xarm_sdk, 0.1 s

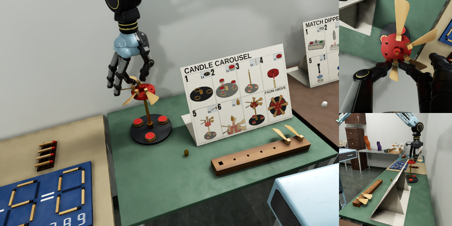R 717 432 239, 3 4 -100, -38 93 3, 16, tips 0 -21 176, 30 95 176, 0 18 178, -30 96 176. Camera -7 419 653, 76 -9 -64, -20 -97 -10
arm.set_servo_cartesian([717.5, 432.5, 238.9, 178.3, 2.3, -158.0])
arm.set_gripper_position(87)
arm.move_thumb(0.0, -21.0, 176.0)
arm.move_index(30.3, 95.4, 176.3)
arm.move_middle(0.0, 18.0, 178.3)
arm.move_ring(-30.3, 96.0, 176.1)

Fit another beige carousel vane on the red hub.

arm.set_servo_cartesian([711.3, 424.6, 262.6, 178.3, 2.2, -158.0])
arm.set_gripper_position(110)
arm.move_thumb(0.0, -22.6, 176.2)
arm.move_index(30.3, 118.4, 162.3)
arm.move_middle(0.0, 21.0, 178.3)
arm.move_ring(-30.3, 118.0, 162.1)
